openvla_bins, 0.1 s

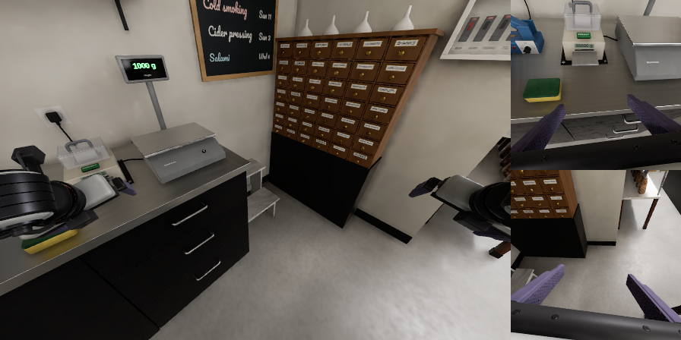R 480 102 430, 45 25 86, 65 56 -50, 128. L -393 95 440, -38 22 90, 73 -52 44, 128. Base. Head 0 35. Camera 534, 0 -82 -57

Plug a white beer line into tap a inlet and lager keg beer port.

128 128 128 128 128 128 255 128 128 128 128 128 128 255 129 128 126 128 128
